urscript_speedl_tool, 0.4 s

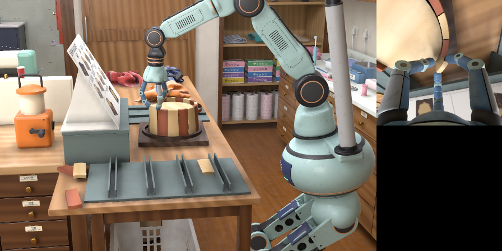R -123 487 1805, -3 100 1, -66 -1 -75, 31, tips 0 -19 143, 24 10 145, -24 10 145. Base. Camera 633, 0 30 95, 100 0 0

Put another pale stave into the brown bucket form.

speedl(in_tool([0.001, -0.001, 0.019, 0.00, 0.00, 0.00]), a=5)
rq_move(226)
set_thumb([0.000, 0.000, 0.000])
set_index([0.000, 0.000, 0.000])
set_middle([0.000, 0.000, 0.000])
set_base([0.000, 0.000, 0.000])
